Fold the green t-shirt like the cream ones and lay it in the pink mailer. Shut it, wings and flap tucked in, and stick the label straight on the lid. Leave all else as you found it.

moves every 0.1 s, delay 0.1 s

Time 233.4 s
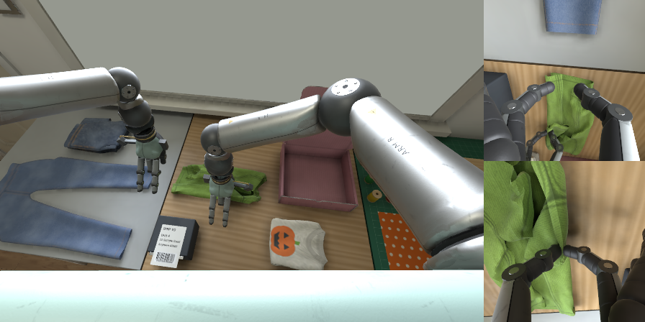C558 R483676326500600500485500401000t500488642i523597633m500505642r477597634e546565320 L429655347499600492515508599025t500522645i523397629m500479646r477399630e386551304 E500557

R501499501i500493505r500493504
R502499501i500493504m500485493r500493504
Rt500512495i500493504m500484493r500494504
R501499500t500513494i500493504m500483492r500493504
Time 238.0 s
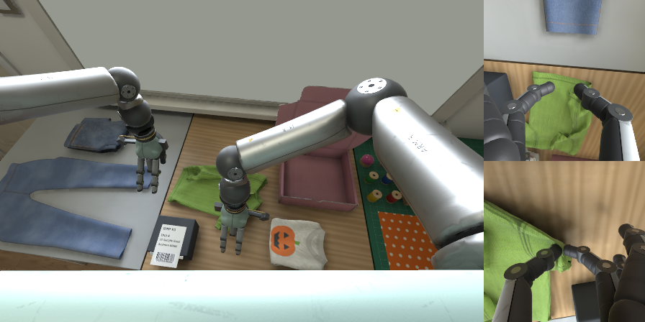C558 R493672299499600490485490402000t500488644i523577645m500505643r477578645e557565321 L429655347499600492515508599025t500522645i523397629m500479646r477399630e386551304 E500557

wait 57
R501495502 L502501495501504500500t500503500m500497500
R501490504502500500500 L504503491501507500500t500505500m500495500
R501488505 L505505489501508499500t500505500
R502488505502499500500 L505505489501509499500
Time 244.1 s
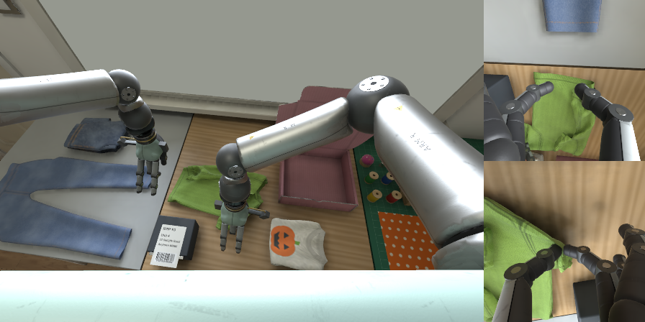C558 R493670301499600491485491402000t500488644i523577645m500505643r477578645e558564321 L429656345498600493520508598030t500524645i523397629m500477646r477399630e385552303 E500557

R502488507503500500500 L505506488501510500500
R502487508 L505506487501511500500
R503486510501500499500 L506506486501511499500
R503486512 L507507486501512499500
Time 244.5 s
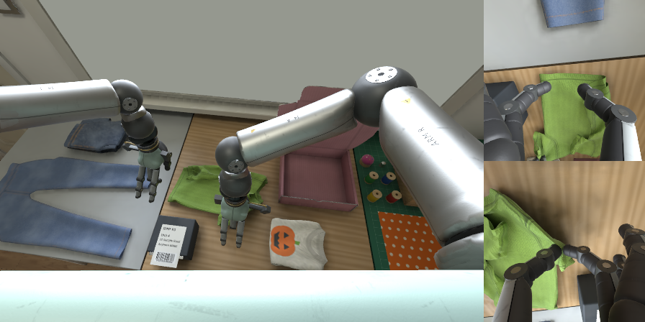C558 R494665304499600495485494401000t500488644i523577645m500505643r477578645e559560322 L431659340498600494534506594035t500527645i523397629m500474646r477399630e384553302 E500557

R503487513 L506507485502512499500
R504487514 L506507485502512499500
R504490514 L507508485501512500500
R504492515 L507508485501512500500
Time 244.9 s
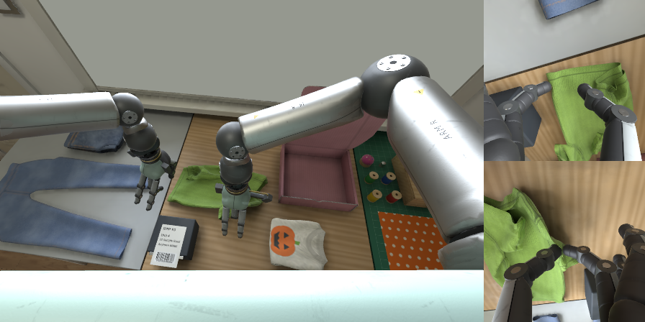C558 R495659310500600495485495401000t500488644i523577645m500505643r477578645e561555323 L434662335499600497551503586035t500528645i523397629m500474646r477399630e382554301 E500557

R503494515 L506507486501512499500
R503495514 L505506487501511499500
R503497513 L505505488501510499500
R503497513 L505505488501509499500
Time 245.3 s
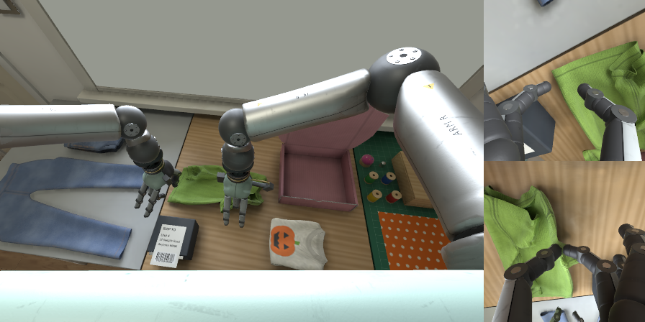C558 R496657317500600495485495401000t500488644i523577645m500505643r477578645e562553323 L436666329499600498565502576035t500528645i523397629m500474646r477399630e382556300 E500557

R503498512 L505505489501509500500
R503498511 L504504491501508500500
R503499506 L503502494
R502499501501500501500
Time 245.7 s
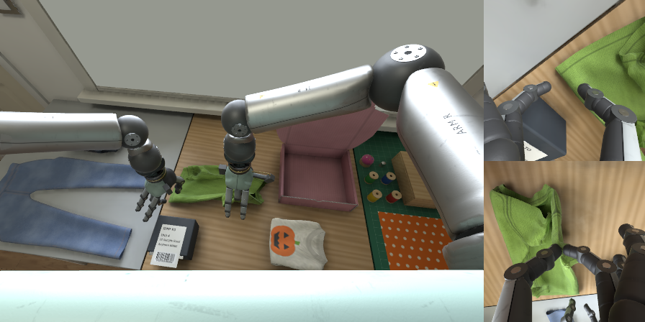C558 R497656322500600495485495401000t500488644i523577645m500505643r477578645e563552323 L438668325500600500575500566035t500528645i523397629m500474646r477399630e381558299 E500557

L501499499500500500500
hold
hold
hold
hold
